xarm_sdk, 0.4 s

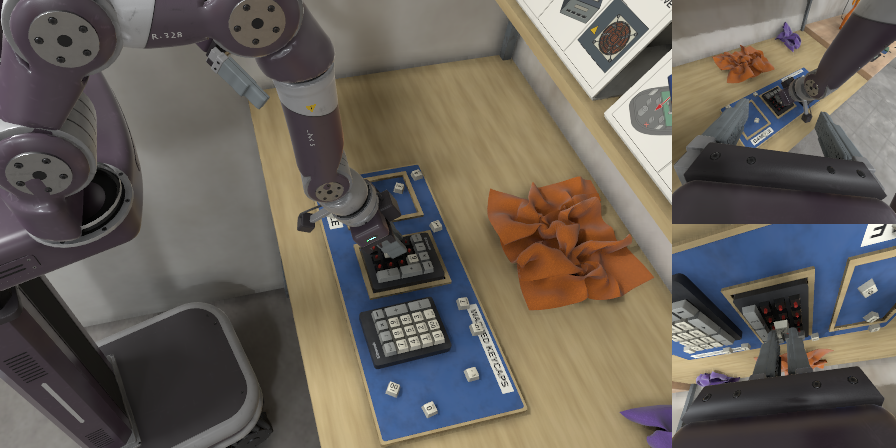R 466 -293 921, 48 -15 -87, 29 96 0, 15. L 368 -109 1161, 41 -74 -53, -87 -49 1, 94. Base. Camera 126 -725 1678, 29 54 -79, 88 -47 0
right.set_servo_cartesian([465.7, -293.5, 920.5, -179.9, 29.9, 163.3])
right.set_gripper_position(133)
left.set_servo_cartesian([368.3, -109.0, 1161.1, 179.1, -57.7, -60.0])
left.set_gripper_position(850)
base.move(0.0, 0.0, 0.0)

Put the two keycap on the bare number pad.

right.set_servo_cartesian([464.4, -288.6, 917.6, -179.9, 29.8, 164.3])
right.set_gripper_position(98)
left.set_servo_cartesian([368.7, -109.8, 1161.0, 179.3, -57.7, -60.0])
base.move(-0.1, 0.0, 0.0)
